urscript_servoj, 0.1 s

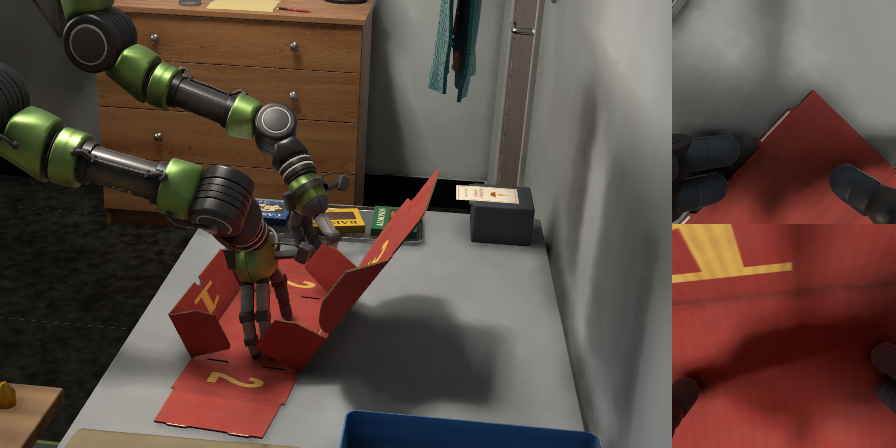R joints 0 5 73 42 -67 76, 534 -157 799, 25 -4 -97, -9 -100 2, 105, tips 0 -60 145, 12 60 147, -12 63 145. L joints -5 5 68 47 -41 99, 562 127 789, 25 -2 -97, 57 -81 16, 50, tips 0 33 129, 12 -31 131, -12 -37 131. Torso joints 753. Camera 769 -1384 1486, -11 92 -38, 99 14 3
servoj([-0.0013, 0.0830, 1.2755, 0.7279, -1.1640, 1.3334]) # right
rq_move(43) # right
set_thumb([0.000, -0.060, 0.145]) # right
set_index([0.012, 0.060, 0.147]) # right
set_middle([-0.012, 0.063, 0.145]) # right
servoj([-0.0896, 0.0914, 1.1939, 0.8246, -0.7131, 1.7299]) # left
rq_move(154) # left
set_thumb([0.000, 0.033, 0.129]) # left
set_index([0.012, -0.031, 0.131]) # left
set_middle([-0.012, -0.037, 0.131]) # left
set_torso([0.753])

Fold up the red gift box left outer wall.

servoj([-0.0021, 0.0924, 1.2208, 0.7335, -1.1300, 1.3094]) # right
rq_move(46) # right
set_thumb([0.000, -0.061, 0.146]) # right
set_middle([-0.012, 0.060, 0.147]) # right
servoj([-0.0988, 0.0868, 1.1930, 0.8348, -0.6961, 1.7392]) # left
rq_move(184) # left
set_thumb([0.000, 0.033, 0.130]) # left
set_index([0.012, -0.032, 0.131]) # left
set_middle([-0.012, -0.024, 0.131]) # left
set_torso([0.751])
